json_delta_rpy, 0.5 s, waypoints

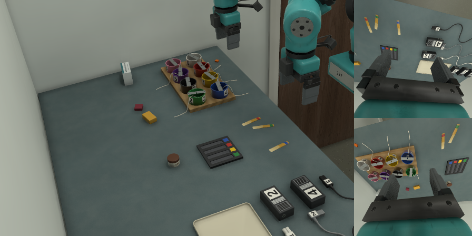R 582 -184 1033, -1 0 -100, -1 100 0, 72. L 554 182 1048, 0 0 -100, 0 100 0, 94. Camera 1116 1032 1712, -22 -78 -59, -94 34 -10

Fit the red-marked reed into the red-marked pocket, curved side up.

{"right": {"position": {"x": -33.4, "y": 116.3, "z": -144.2}, "rotation": {"roll": -0.1, "pitch": 13.1, "yaw": 6.0}, "grip": 0.32}, "left": {"position": {"x": 0.0, "y": -0.1, "z": 0.0}}}
